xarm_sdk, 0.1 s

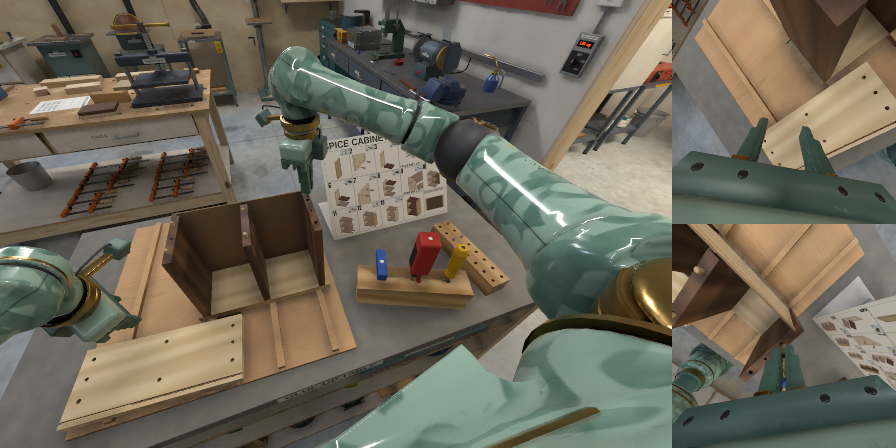R 531 -214 1142, 0 0 -100, 72 -70 0, 6. L 485 183 1042, 39 0 -92, -84 -41 -35, 45. Base. Head -30 45. Camera 106 -41 1479, 61 -35 -71, -50 -87 0
right.set_servo_cartesian([531.3, -214.0, 1141.8, 179.9, 0.2, 45.7])
right.set_gripper_position(46)
left.set_servo_cartesian([484.6, 183.5, 1042.1, -159.1, -9.2, -67.5])
left.set_gripper_position(346)
base.move(0.0, 0.0, 0.0)
head.move(-30.1, 45.0)

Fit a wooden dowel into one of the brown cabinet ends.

right.set_servo_cartesian([530.2, -213.0, 1136.2, 179.9, 0.2, 45.7])
right.set_gripper_position(0)
base.move(0.0, -0.1, 0.0)
head.move(-29.9, 45.0)
